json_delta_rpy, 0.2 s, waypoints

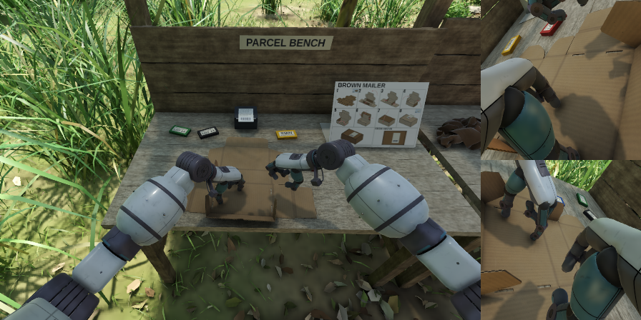R 658 -154 88, 5 9 -99, 61 78 10, 17, tips 25 32 134, 26 84 135, 9 54 93. L 652 40 23, 1 0 -100, -63 77 -1, 49, tips 22 -10 153, 22 -105 155, 8 -54 93. Base. Head 0 46. Camera 109 0 766, 70 0 -71, 0 -100 0

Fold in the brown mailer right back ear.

{"right": {"position": {"x": 74.1, "y": -36.7, "z": -41.7}, "rotation": {"roll": 2.8, "pitch": -2.4, "yaw": 25.3}, "thumb": {"thumb_x": -0.2, "thumb_y": -0.2, "thumb_z": 0.1}, "index": {"index_x": -0.2, "index_y": -0.8, "index_z": -0.1}, "middle": {"middle_x": 0.0, "middle_y": -0.1, "middle_z": -0.5}}, "left": {"position": {"x": -0.2, "y": 0.6, "z": -21.9}, "rotation": {"roll": -0.3, "pitch": 0.0, "yaw": -0.6}, "grip": 0.29, "thumb": {"thumb_x": 1.0, "thumb_y": -7.1, "thumb_z": 0.1}, "index": {"index_x": -0.8, "index_y": -4.7, "index_z": -0.9}, "middle": {"middle_x": 0.0, "middle_y": 0.0, "middle_z": 0.1}}, "base": {"forward": -0.1, "left": -0.2, "turn_left": 0.0}, "head": {"pan": -0.1, "tilt": 0.0}}
